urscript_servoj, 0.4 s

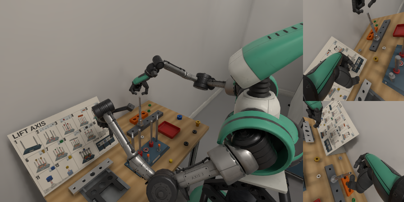R joints 81 27 -50 88 55 -85 21, 618 -72 1013, 0 -1 -100, 90 43 0, 13, tips 17 27 107, 17 67 108, 6 43 74, -10 40 66, -22 39 60. L joints 60 33 -21 87 63 -91 -21, 604 216 964, -1 -1 -100, -71 70 0, 19, tips 15 -23 124, 15 -70 125, 6 -43 74, -10 -40 66, -22 -39 60. Torso joints 212. Base. Camera 160 678 1498, 39 -77 -51, -89 -46 1
servoj([1.4108, 0.4718, -0.8791, 1.5301, 0.9646, -1.4770, 0.3658]) # right
rq_move(222) # right
set_thumb([0.017, 0.027, 0.107]) # right
set_index([0.017, 0.067, 0.108]) # right
set_middle([0.006, 0.043, 0.074]) # right
set_ring([-0.010, 0.040, 0.066]) # right
set_little([-0.022, 0.039, 0.060]) # right
servoj([1.0509, 0.5810, -0.3689, 1.5103, 1.0910, -1.5797, -0.3606]) # left
rq_move(206) # left
set_thumb([0.015, -0.023, 0.124]) # left
set_index([0.015, -0.070, 0.125]) # left
set_middle([0.006, -0.043, 0.074]) # left
set_ring([-0.010, -0.040, 0.066]) # left
set_little([-0.022, -0.039, 0.060]) # left
set_torso([0.212])
set_base([0.000, 0.000, 0.0000])

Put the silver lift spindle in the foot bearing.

servoj([1.4064, 0.4709, -0.8836, 1.5280, 0.9592, -1.4724, 0.3642]) # right
set_thumb([0.017, 0.028, 0.106]) # right
set_index([0.017, 0.066, 0.108]) # right
set_middle([0.007, 0.043, 0.074]) # right
set_little([-0.021, 0.039, 0.060]) # right
servoj([1.0448, 0.5838, -0.3681, 1.5117, 1.0873, -1.5712, -0.3669]) # left
rq_move(207) # left
set_thumb([0.015, -0.024, 0.124]) # left
set_middle([0.006, -0.044, 0.074]) # left
set_little([-0.021, -0.039, 0.060]) # left
set_base([0.000, 0.000, 0.0001])
